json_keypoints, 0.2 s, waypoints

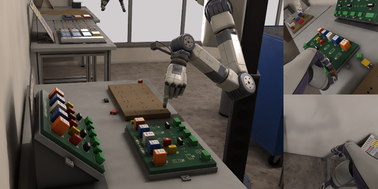R 614 -64 327, 0 0 -100, 100 0 0, 96, tips 15 -12 123, 21 106 124, 4 106 125, -13 107 122, -28 104 102. L 246 624 94, 17 1 -98, 7 -100 0, 9, tips 15 -31 124, 15 -64 125, 7 -45 62, -10 -43 56, -22 -42 51. Base. Camera 149 1815 554, 14 -93 -35, -99 -17 4
{"right": {"points": [613.7, -64.0, 447.2, 555.7, -64.0, 327.2, 671.7, -64.1, 327.2], "thumb": [14.9, -12.0, 123.1], "index": [21.1, 105.6, 124.2], "middle": [3.9, 106.3, 125.3], "ring": [-12.5, 106.7, 121.6], "little": [-28.1, 104.4, 102.2]}, "left": {"points": [225.4, 622.7, 212.5, 247.4, 609.4, 94.4, 245.3, 638.5, 94.3], "thumb": [15.1, -30.6, 124.3], "index": [15.0, -64.3, 125.4], "middle": [6.9, -45.4, 62.1], "ring": [-10.0, -43.1, 55.7], "little": [-21.7, -41.5, 51.1]}, "base": [0.0, 0.0, 0.000]}

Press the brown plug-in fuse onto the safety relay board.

{"right": {"points": [613.8, -63.9, 447.1, 555.7, -63.9, 327.2, 671.7, -64.0, 327.1]}, "left": {"points": [227.3, 644.2, 212.7, 249.6, 642.6, 94.3, 241.9, 661.1, 94.3], "thumb": [16.1, -44.9, 120.3], "index": [17.0, -50.6, 120.8], "middle": [6.9, -45.5, 62.2], "ring": [-10.1, -43.4, 55.5], "little": [-21.3, -41.5, 51.1]}, "base": [0.0, 0.1, 0.000]}
